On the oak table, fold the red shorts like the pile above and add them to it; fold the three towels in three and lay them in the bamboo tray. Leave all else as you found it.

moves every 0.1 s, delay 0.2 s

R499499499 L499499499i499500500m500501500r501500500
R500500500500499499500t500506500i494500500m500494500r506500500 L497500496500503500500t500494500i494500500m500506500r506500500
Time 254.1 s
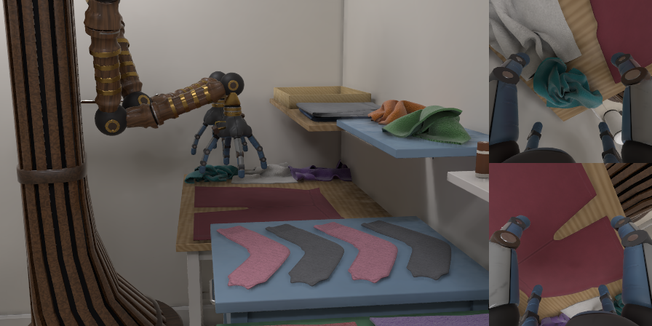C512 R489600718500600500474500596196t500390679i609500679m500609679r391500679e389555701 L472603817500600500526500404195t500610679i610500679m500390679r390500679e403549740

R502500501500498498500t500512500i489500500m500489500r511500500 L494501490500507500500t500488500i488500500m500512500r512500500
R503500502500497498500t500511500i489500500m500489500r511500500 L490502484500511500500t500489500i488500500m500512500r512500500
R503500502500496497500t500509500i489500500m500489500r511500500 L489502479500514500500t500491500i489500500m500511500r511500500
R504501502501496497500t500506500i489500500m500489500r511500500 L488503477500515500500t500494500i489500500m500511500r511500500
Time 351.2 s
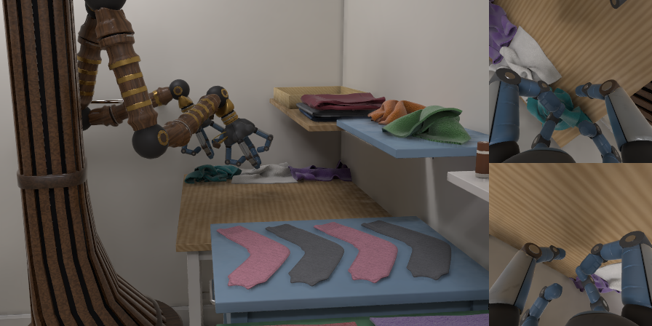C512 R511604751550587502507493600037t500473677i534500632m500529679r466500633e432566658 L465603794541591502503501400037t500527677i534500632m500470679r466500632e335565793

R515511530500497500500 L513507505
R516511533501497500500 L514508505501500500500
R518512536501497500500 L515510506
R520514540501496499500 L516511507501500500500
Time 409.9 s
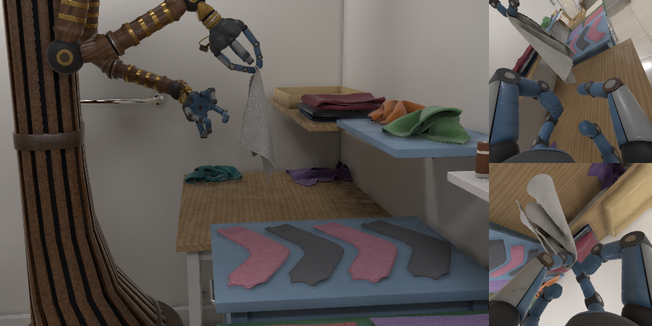C512 R508514694566574513574433507004t500492678i534500632m501515681r466500633e368503664 L472564748555534424419500442047t500532676i534500632m500465679r466500632e340497819

R499499500500501500500 L498500498499499499500e502497510
R499499501500504500500 L497500498498496497500
R499499502500506500500 L494501496498493496500
R498498504500507500500 L492502494498492496500
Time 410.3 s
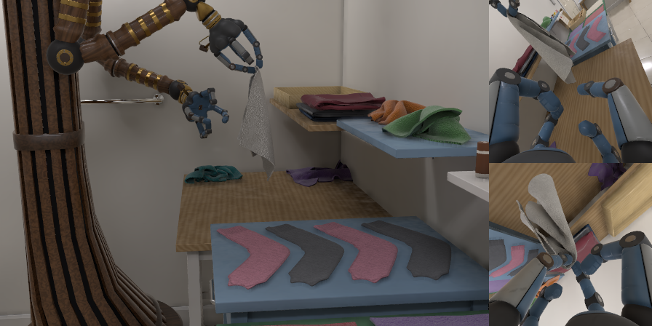C512 R508514695566574512574433506004t500492678i534500632m501515681r466500633e368504665 L472564748556533424419500441047t500532676i534500632m500465679r466500632e340496822

R498498507500507500500 L490502493497492496500
R499498509500507499500 L489503492497493496500
R499498511500506499500 L489504491497493496500
R498497513500506500500 L489504490497493496500
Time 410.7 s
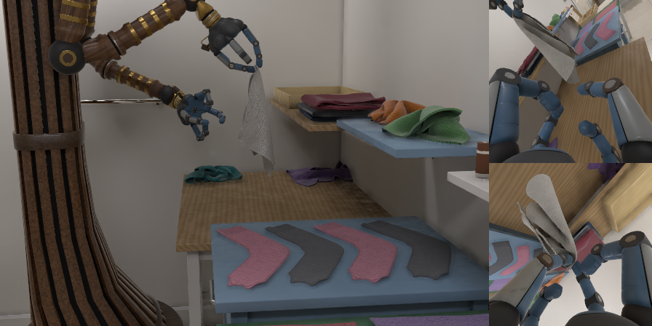C512 R507514697567574505574433498004t500492678i534500632m501515681r466500633e370504665 L469565746566526430427502432047t500532676i534500632m500465679r466500632e332497814

R498497514500507500500 L489504491497492496500
R498497514500507500500 L489504490497492496500
R498496515500506500500 L491504490498493496500
R498497516500506500500 L494503491498493496500
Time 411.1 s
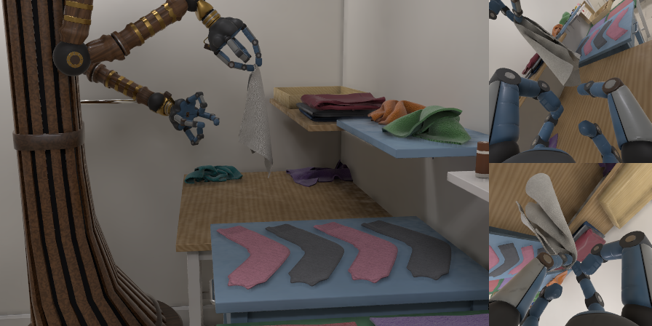C512 R507513703567574498574433491004t500492678i534500632m501515681r466500633e374505666 L465566743575519437436503424047t500532676i534500632m500465679r466500632e324497801

R499497517501507500500 L497503491497493496500e495502473
R498497517501507500500 L500503491497493496500e499502473
R498496516500506500500 L502503492497492496500e501502472
R498496516500506500500 L504503492497492496500
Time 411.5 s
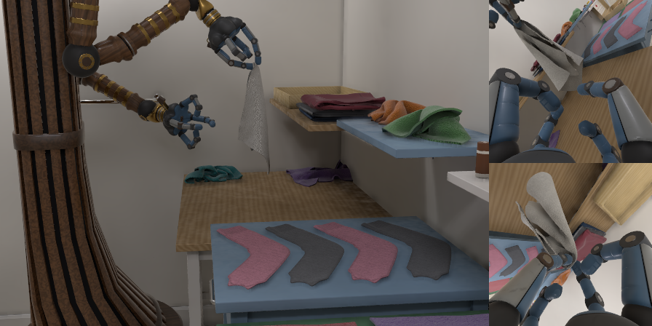C512 R507512710567574492572433483004t500492678i534500632m502515681r466500633e382507667 L463568739583512445444503417047t500532676i534500632m500465679r466500632e322498788

R498497515500507500500 L506502491498493496500
R499497514500507500500 L507502490498493495500
R499498514500506501500 L507503491497493496500
R498498512500506501500 L508502491497492496500
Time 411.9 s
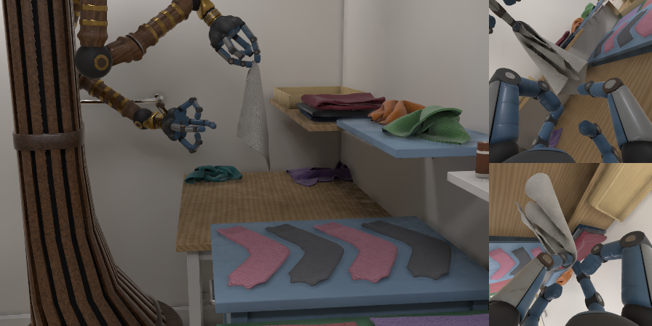C512 R506510717566574485570433476004t500492678i534500632m502515681r466500633e391508669 L466569736589505455455503411047t500532676i534500632m500465679r466500632e324499776

R498497510500506500500 L508502492497492496500
R498497509500506500500 L506502493498493496500
R499498507500507500500 L504501494498493496500
R499499505500507500500 L503500496497493496500e510502487
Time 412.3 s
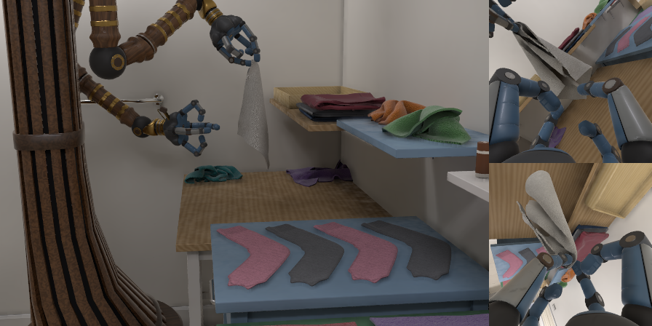C512 R506510722564574479568433470004t500492678i534500632m502515681r466500633e401508670 L470570733594497466466501406047t500532676i534500632m500465679r466500632e329500765

R499498502500505500500 L501500498497494497500e508502493
hold
R498499500 L499500499500499500500
hold
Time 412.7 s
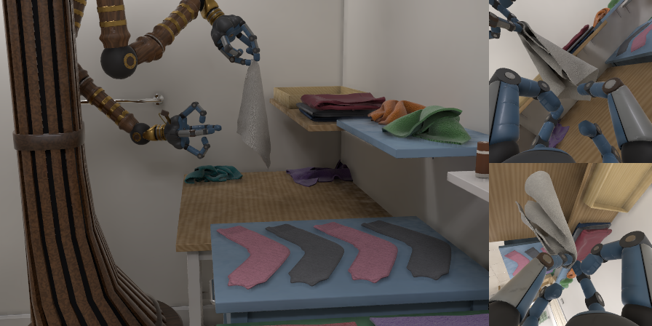C512 R506509724562574473565433464004t500492678i534500632m502515680r466500633e406508671 L471570732596491474474500403047t500532676i534500632m500465679r466500632e332501762

hold
hold
hold
R500500500 L500499501
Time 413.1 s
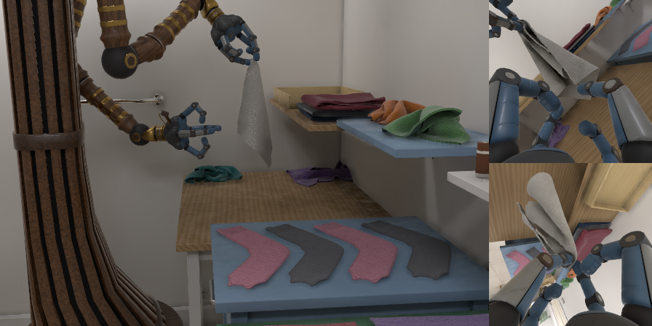C512 R506509724562574473565433464004t500492678i534500632m502515680r466500633e406508671 L471570732596491475475500403047t500532676i534500632m500465679r466500632e333501761

hold
R499500500
hold
hold
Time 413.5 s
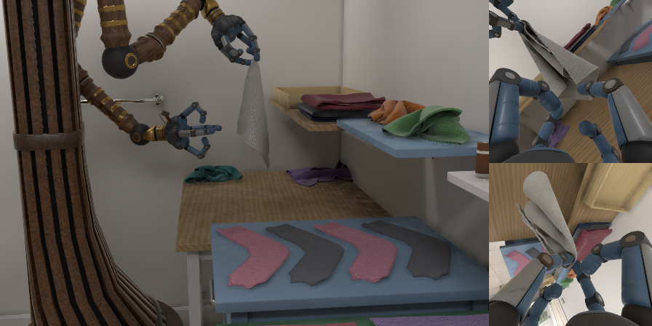C512 R506509724562574473565433464004t500492678i534500632m502515680r466500633e406508671 L472570732596491475475500403047t500532676i534500632m500465679r466500632e333501761

hold
hold
L499500500
hold
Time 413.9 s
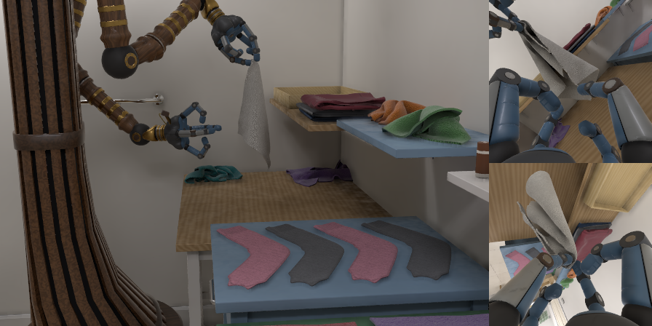C512 R506509724562574473565433464004t500492678i534500632m502515680r466500633e406508671 L472570732596491475475500403047t500532676i534500632m500465679r466500632e333501761

hold
hold
hold
hold
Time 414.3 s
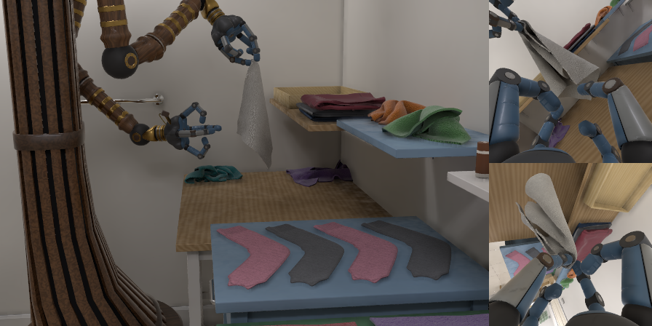C512 R506509724562574473565433464004t500492678i534500632m502515680r466500633e406508671 L472570732596491475475500403047t500532676i534500632m500465679r466500632e333501761

hold
hold
hold
hold
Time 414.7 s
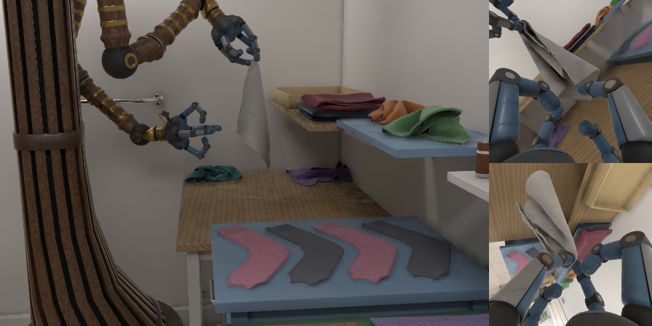C512 R506509724562574473565433464004t500492678i534500632m502515680r466500633e406508671 L472570732596491475475500403047t500532676i534500632m500465679r466500632e333501761

hold
hold
hold
hold
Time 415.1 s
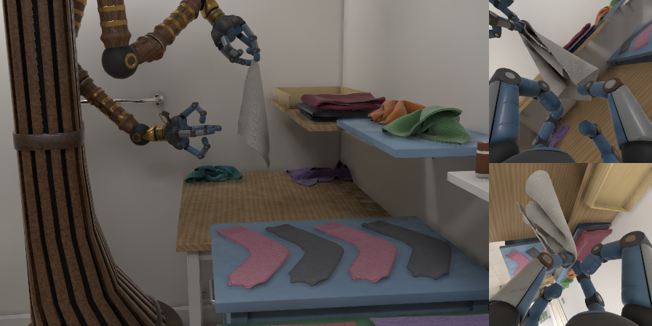C512 R506509724562574473565433464004t500492678i534500632m502515680r466500633e406508671 L472570732596491475475500403047t500532676i534500632m500465679r466500632e333501761

hold
hold
hold
hold
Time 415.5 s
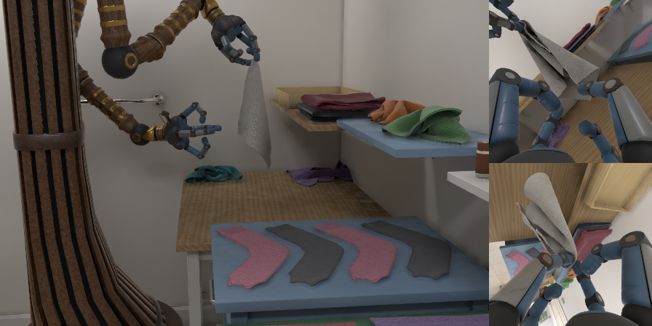C512 R506509724562574473565433464004t500492678i534500632m502515680r466500633e406508671 L472570732596491475475500403047t500532676i534500632m500465679r466500632e333501761

hold
hold
hold
hold
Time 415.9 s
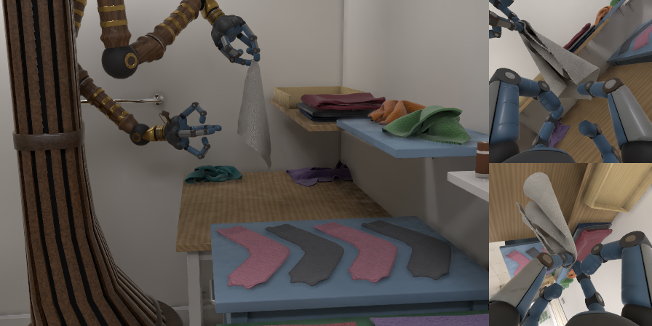C512 R506509724562574473565433464004t500492678i534500632m502515680r466500633e406508671 L472570732596491475475500403047t500532676i534500632m500465679r466500632e333501761

hold
hold
hold
hold
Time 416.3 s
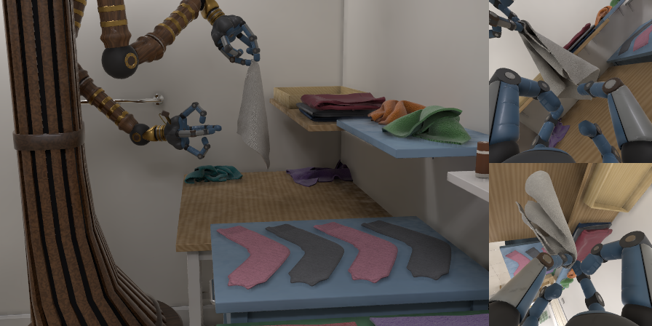C512 R506509724562574473565433464004t500492678i534500632m502515680r466500633e406508671 L472570732596491475475500403047t500532676i534500632m500465679r466500632e333501761

hold
hold
hold
hold
hold
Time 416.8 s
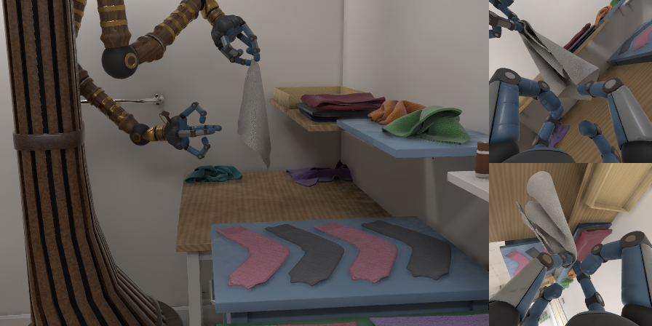C512 R506509724562574473565433464004t500492678i534500632m502515680r466500633e406508671 L472570732596491475475500403047t500532676i534500632m500465679r466500632e333501761

hold
hold
hold
hold
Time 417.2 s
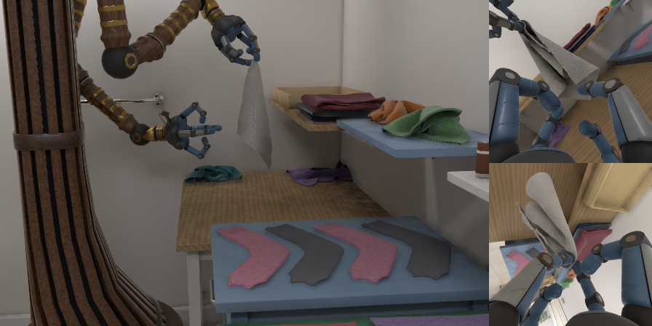C512 R506509724562574473565433464004t500492678i534500632m502515680r466500633e406508671 L472570732596491475475500403047t500532676i534500632m500465679r466500632e333501761

hold
hold
hold
hold
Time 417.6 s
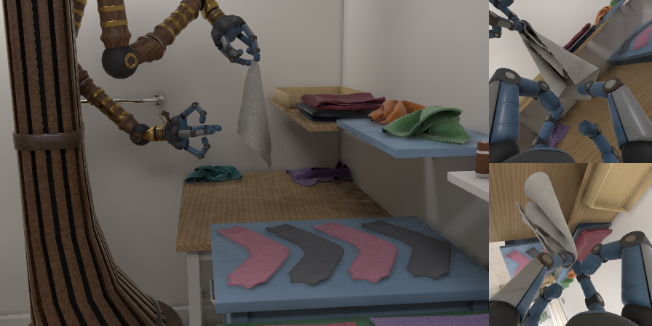C512 R506509724562574473565433464004t500492678i534500632m502515680r466500633e406508671 L472570732596491475475500403047t500532676i534500632m500465679r466500632e333501761

hold
hold
hold
hold
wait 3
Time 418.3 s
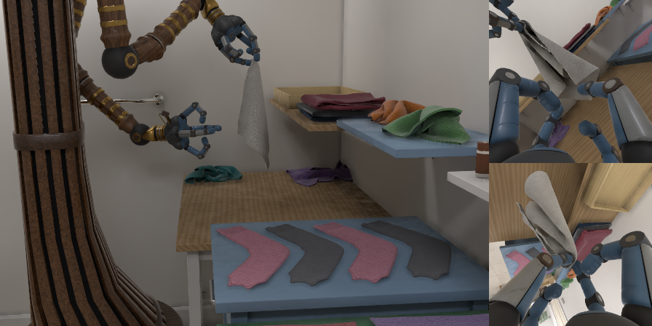C512 R506509724562574473565433464004t500492678i534500632m502515680r466500633e406508671 L472570732596491475475500403047t500532676i534500632m500465679r466500632e333501761

hold
hold
hold
hold
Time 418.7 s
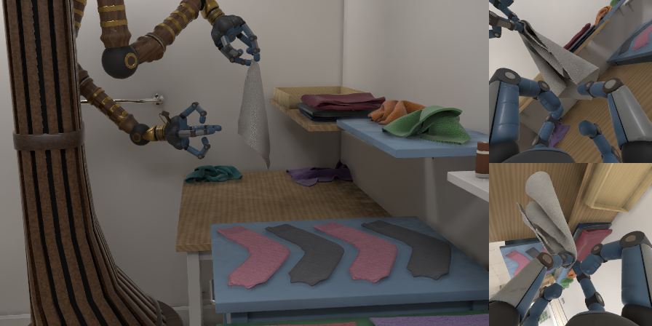C512 R506509724562574473565433464004t500492678i534500632m502515680r466500633e406508671 L472570732596491475475500403047t500532676i534500632m500465679r466500632e333501761

hold
hold
Lm500507501
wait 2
Lm500507500
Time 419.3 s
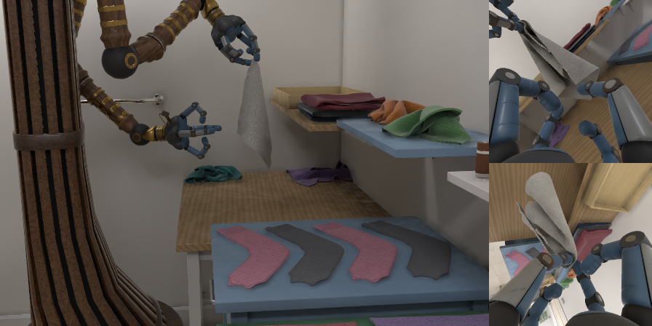C512 R506509724562574473565433464004t500492678i534500632m502515680r466500633e406508671 L472570732596491475475500403043t500532676i534500632m500469680r466500632e333501761

Lm500508499
Lm500508499
hold
hold
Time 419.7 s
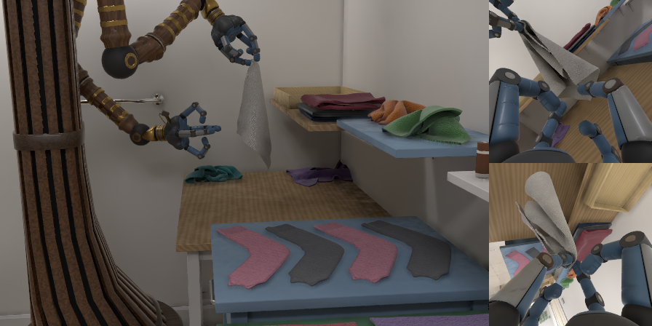C512 R506509724562574473565433464004t500492678i534500632m502515680r466500633e406508671 L472570732596491475475500403034t500532676i534500632m500477680r466500632e333501761

hold
L501499500500504500500
L504499500501509500500e505503510
L508499500501511501500e508504510
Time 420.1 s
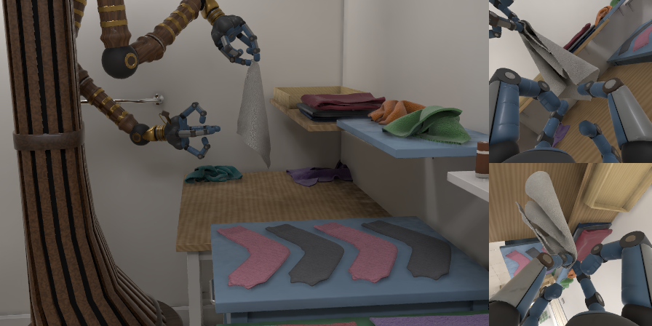C512 R506509724562574473565433464004t500492678i534500632m502515680r466500633e406508671 L472570732596492473473500404032t500532676i534500632m500480679r466500632e333501763

R499499500500501500500 L511499500500511501500e511505511
L514499499500511501500
L516499499501511501500
L516498499501511501500
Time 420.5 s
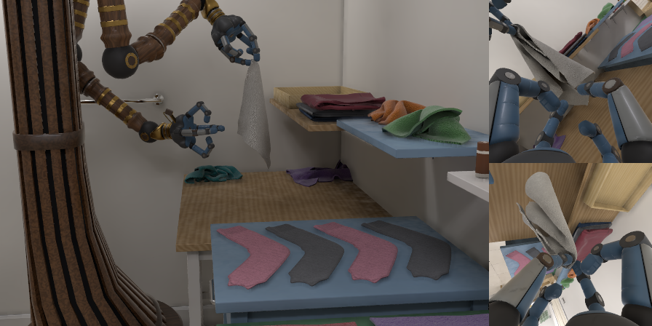C512 R506509724561574473565433464004t500492678i534500632m502515680r466500633e407508672 L477570732590493458457500409032t500532676i534500632m500480679r466500632e338503768

L516498499501511501500
L514499499501511501500
L513498499501511501500
L509499499501511502500
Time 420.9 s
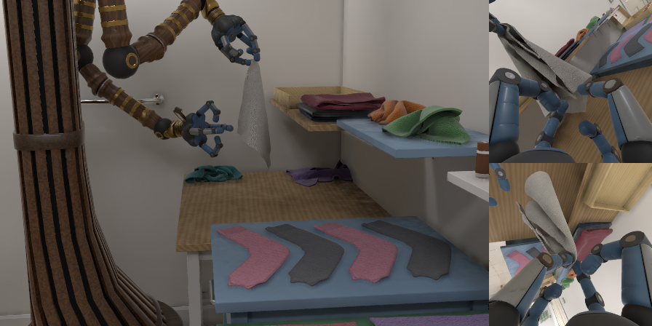C512 R506509724561574473565433463004t500492678i534500632m502515680r466500633e407508672 L484569731582494443443500418032t500532676i534500632m500480679r466500632e346506775

L506499500501510502500
L502499500500506501500
hold
hold
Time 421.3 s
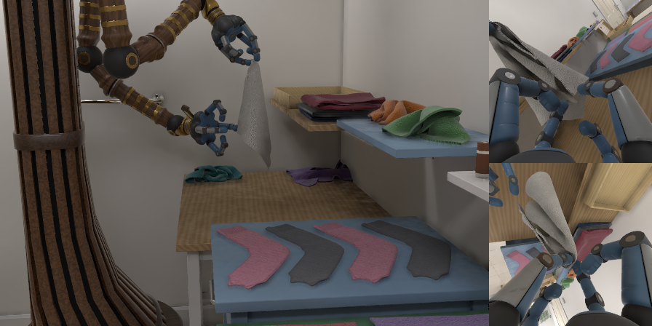C512 R506509724561574473565433463004t500492678i534500632m502515680r466500633e407508672 L486569730574496433433499426032t500532676i534500632m500480679r466500632e352507778

hold
hold
hold
hold
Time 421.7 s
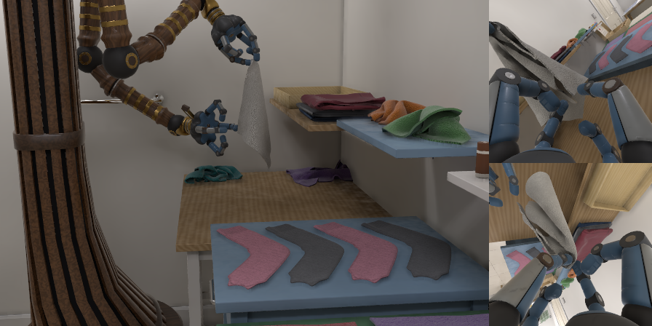C512 R506509724561574473565433463004t500492678i534500632m502515680r466500633e407508672 L486569730574496433433499426032t500532676i534500632m500480679r466500632e352507778

hold
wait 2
L503499495
L507499491
L510499487
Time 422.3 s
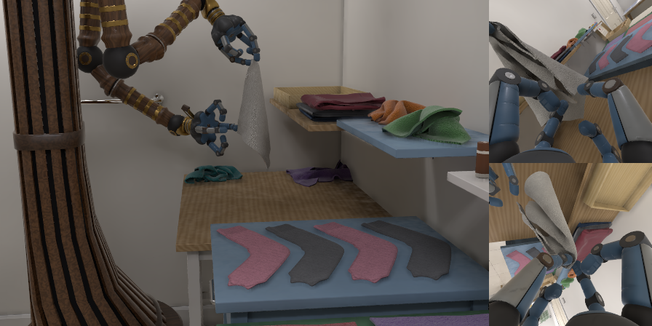C512 R506509724561574473565433463004t500492678i534500632m502515680r466500633e407508672 L487569730574496433433499426032t500532676i534500632m500480679r466500632e353507778

L510500485
L509500487
L507499489
L505498490
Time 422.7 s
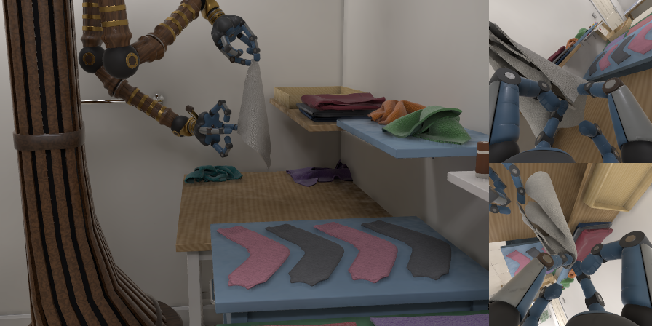C512 R506509724561574473565433463004t500492678i534500632m502515680r466500633e407508672 L492569724574496433433499426032t500532676i534500632m500480679r466500632e358508778

L504499490
L503499493
L502498495
hold
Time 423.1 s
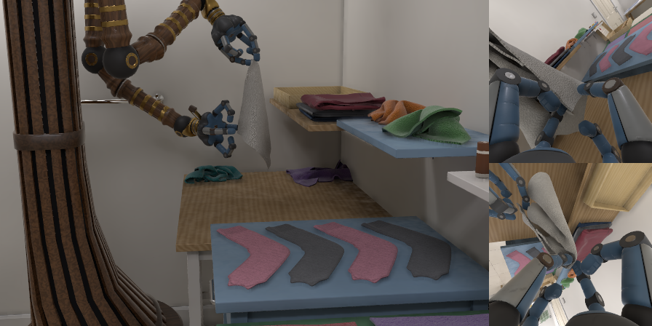C512 R506509724561574473565433463004t500492678i534500632m502515680r466500633e407508672 L494569720574496433433499426032t500532676i534500632m500480679r466500632e360508778

hold
hold
Lt500492502m500507499
Lt500494504
Lt500494504
